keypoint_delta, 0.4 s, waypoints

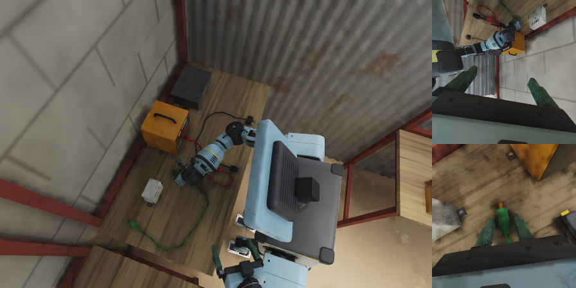R -131 1282 428, -47 82 33, 59 1 81, 42. L 105 809 34, -26 50 83, -96 -21 -17, 110. Base. Camera 1302, 6 90 43, 100 -7 0

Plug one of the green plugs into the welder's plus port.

R499502502523500531477500467 L500500500 B500500500
